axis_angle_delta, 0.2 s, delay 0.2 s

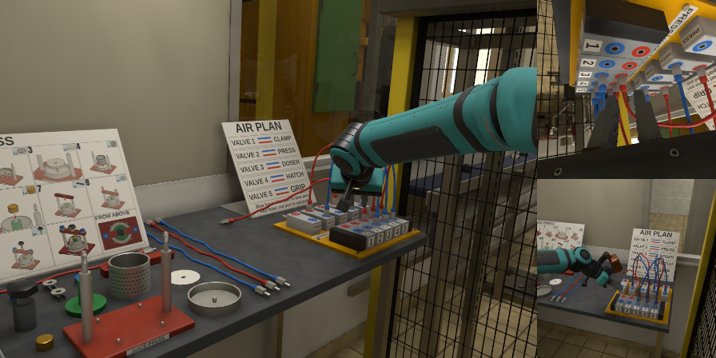R 537 -400 121, 27 -69 -67, 92 40 -3, 18. Base. Camera 70 540 402, 60 -76 -22, -78 -63 4

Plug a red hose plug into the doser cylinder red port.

position: -1.8 8.0 2.2; rotation: 0.09 0.17 0.98 18.5; gripper: 2.5
base: 0.0 0.0 0.0
